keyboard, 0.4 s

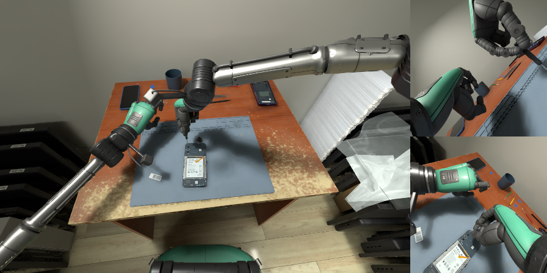R -64 411 334, -3 97 -23, -40 20 90, 0, tips 17 38 124, 21 50 122, 4 48 119, -9 33 67, -19 34 62. L -160 433 430, 24 63 73, -37 76 -53, 10, tips 17 -29 107, 18 -65 108, 7 -44 74, -10 -41 65, -21 -40 59. Base. Head 0 44. Camera 1258, 0 80 60, 100 0 0

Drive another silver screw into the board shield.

R> f1 s1 q40 L> x1
